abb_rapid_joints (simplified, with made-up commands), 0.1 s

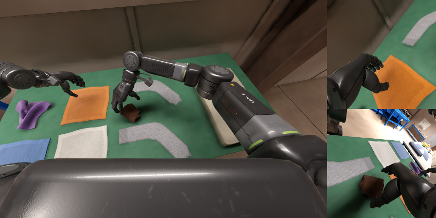R joints 74 -5 -83 69 105 -75 -66, 349 178 930, 0 0 -100, -70 71 0, 96, tips 15 -12 123, 21 101 126, 4 106 125, -12 107 121, -28 103 103. L joints 26 90 -36 110 77 -44 15, 421 439 962, 0 0 -100, -99 16 0, 50, tips 15 -14 124, 21 -79 125, 4 -79 125, -13 -80 122, -28 -82 109. Torso joints 333. Base. Head 0 60. Camera 65 4 1407, 48 0 -88, 0 -100 0
T_ROB_R: MoveAbsJ [74.0,-5.5,-82.7,68.6,104.7,-75.1,-66.1], v10, fine, tool0;
T_ROB_R: g_MoveTo 96.0;
T_ROB_R: Set_thumb [15.5,-12.1,122.6];
T_ROB_R: Set_index [20.6,101.5,125.5];
T_ROB_R: Set_middle [4.1,106.3,125.0];
T_ROB_R: Set_ring [-12.4,106.5,121.3];
T_ROB_R: Set_little [-27.7,103.4,102.7];
T_ROB_L: MoveAbsJ [26.5,90.4,-36.1,110.1,77.3,-43.9,15.4], v10, fine, tool0;
T_ROB_L: g_MoveTo 50.0;
T_ROB_L: Set_thumb [15.2,-14.3,124.4];
T_ROB_L: Set_index [21.0,-79.3,125.3];
T_ROB_L: Set_middle [4.2,-79.3,125.1];
T_ROB_L: Set_ring [-12.6,-79.8,122.0];
T_ROB_L: Set_little [-27.6,-81.8,109.2];
Set_torso [333.1];
Set_base [0.0,0.0,0.0];
Set_head [0.0,60.2];

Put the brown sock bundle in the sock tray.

T_ROB_R: MoveAbsJ [72.2,-8.3,-83.8,63.3,104.8,-76.7,-72.7], v300, fine, tool0;
T_ROB_R: Set_thumb [15.4,-12.7,122.5];
T_ROB_R: Set_index [21.2,106.1,123.7];
T_ROB_R: Set_middle [4.0,106.6,124.9];
T_ROB_R: Set_little [-28.0,105.1,102.4];
T_ROB_L: MoveAbsJ [26.5,90.5,-36.0,110.8,73.8,-44.8,21.2], v30, fine, tool0;
T_ROB_L: g_MoveTo 50.2;
T_ROB_L: Set_thumb [15.4,-14.0,124.4];
T_ROB_L: Set_index [21.0,-78.8,124.9];
T_ROB_L: Set_middle [4.2,-79.2,125.1];
T_ROB_L: Set_ring [-12.6,-79.6,122.0];
T_ROB_L: Set_little [-27.8,-81.7,109.4];
Set_base [-0.1,-0.2,0.0];
